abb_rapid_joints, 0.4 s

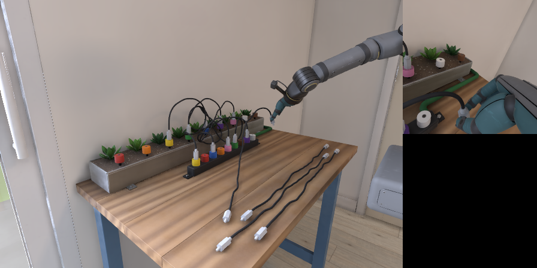R joints 67 56 77 118 -114 65 143, 546 -87 130, 45 17 -88, 35 -94 0, 3, tips 13 30 104, 14 52 105, 6 38 53. Torso joints 546. Base. Camera 128 773 354, 65 -70 -30, -73 -68 -1
MoveAbsJ [66.9,56.3,77.1,118.0,-114.3,64.6,143.2], vmax, fine, tool0;
g_MoveTo 2.7;
Set_thumb [12.6,29.6,104.0];
Set_index [13.6,51.8,105.2];
Set_middle [5.6,37.9,52.7];
Set_torso [546.1];
Set_base [0.0,0.0,0.0];

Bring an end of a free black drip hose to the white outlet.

MoveAbsJ [52.4,62.9,69.7,109.8,-126.7,73.9,168.7], vmax, fine, tool0;
g_MoveTo 0.0;
Set_thumb [14.6,39.6,101.0];
Set_index [15.0,41.4,101.9];
Set_middle [5.6,37.9,52.6];
